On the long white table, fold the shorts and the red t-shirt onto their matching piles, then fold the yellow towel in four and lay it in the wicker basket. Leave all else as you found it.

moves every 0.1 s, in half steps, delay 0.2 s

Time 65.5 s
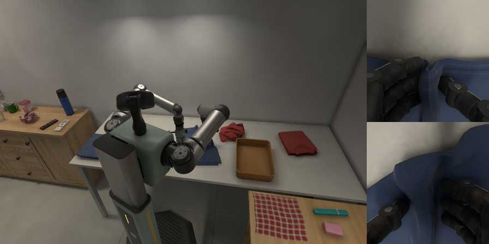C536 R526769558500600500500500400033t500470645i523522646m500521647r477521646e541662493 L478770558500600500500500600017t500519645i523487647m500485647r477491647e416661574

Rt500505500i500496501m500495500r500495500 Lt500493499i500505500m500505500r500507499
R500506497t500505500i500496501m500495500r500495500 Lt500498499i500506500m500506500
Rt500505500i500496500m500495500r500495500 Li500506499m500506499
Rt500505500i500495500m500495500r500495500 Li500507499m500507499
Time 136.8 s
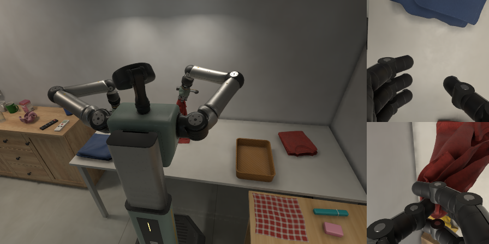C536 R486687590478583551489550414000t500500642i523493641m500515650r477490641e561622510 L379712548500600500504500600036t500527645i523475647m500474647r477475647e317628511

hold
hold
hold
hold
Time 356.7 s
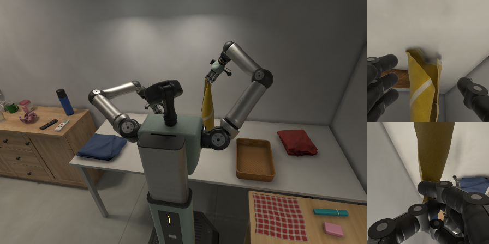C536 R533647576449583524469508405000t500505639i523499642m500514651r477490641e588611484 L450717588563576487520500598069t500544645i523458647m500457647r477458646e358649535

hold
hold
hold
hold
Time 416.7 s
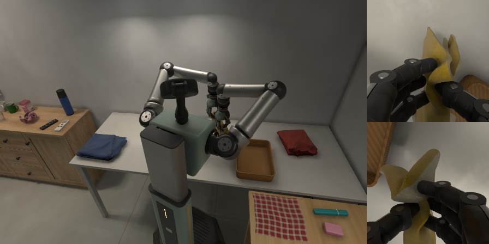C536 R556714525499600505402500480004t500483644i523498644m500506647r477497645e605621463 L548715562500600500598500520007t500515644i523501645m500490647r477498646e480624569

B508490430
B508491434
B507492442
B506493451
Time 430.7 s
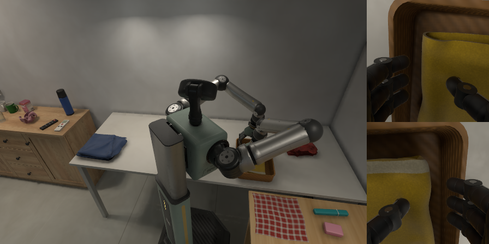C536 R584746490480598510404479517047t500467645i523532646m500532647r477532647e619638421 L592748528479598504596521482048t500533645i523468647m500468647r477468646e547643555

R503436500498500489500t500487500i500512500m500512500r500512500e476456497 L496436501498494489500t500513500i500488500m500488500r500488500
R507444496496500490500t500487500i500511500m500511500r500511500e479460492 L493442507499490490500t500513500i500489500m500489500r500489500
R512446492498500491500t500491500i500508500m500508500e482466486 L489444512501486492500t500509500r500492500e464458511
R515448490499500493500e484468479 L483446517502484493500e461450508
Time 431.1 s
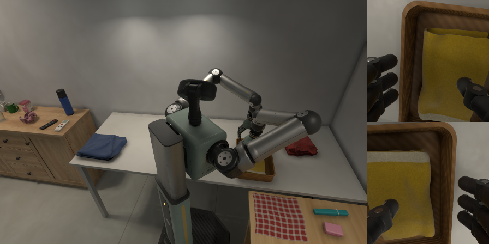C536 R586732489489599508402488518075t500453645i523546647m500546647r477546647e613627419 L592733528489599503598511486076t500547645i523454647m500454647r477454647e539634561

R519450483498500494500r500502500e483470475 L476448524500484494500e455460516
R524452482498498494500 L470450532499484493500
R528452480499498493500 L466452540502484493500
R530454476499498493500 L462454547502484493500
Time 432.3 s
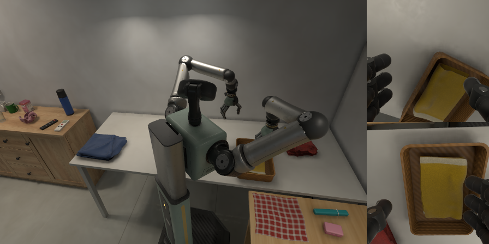C536 R608706472504600505401503516084t500448645i523550647m500550647r477550647e604615395 L566706560505600503597494522084t500552645i523450647m500450647r477450647e492620580

R526492475 L463490540501492499500
R514496485 L480496520
hold
hold
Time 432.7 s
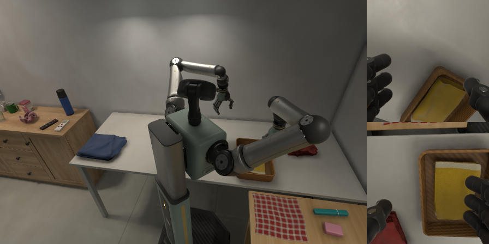C536 R615704467507600505401506516084t500448645i523550647m500550647r477550647e603615390 L558704570507600504596492528084t500552645i523450647m500450647r477450647e481623583

R499500499
L497498497
hold
hold
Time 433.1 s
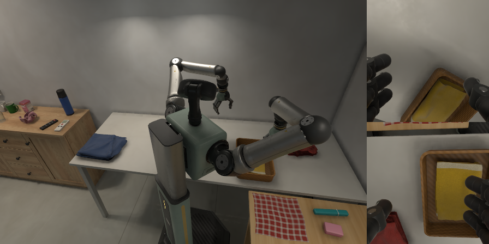C536 R615704467507600505401506516084t500448645i523550647m500550647r477550647e603615391 L558704570507600504596492528084t500552645i523450647m500450647r477450647e481623583

hold
hold
hold
hold
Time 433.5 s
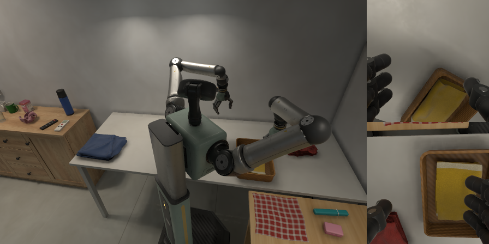C536 R615704467507600505401506516084t500448645i523550647m500550647r477550647e603615391 L558704570507600505596492528084t500552645i523450647m500450647r477450647e481623583

hold
hold
hold
hold
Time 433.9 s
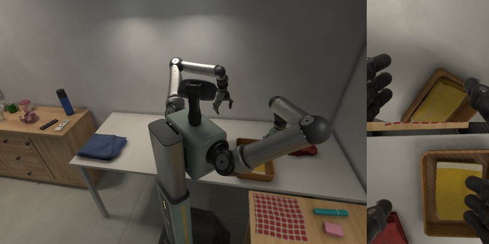C536 R615704467507600505401506516084t500448645i523550647m500550647r477550647e603615391 L558704570507600504596492528084t500552645i523450647m500450647r477450647e481623583

done
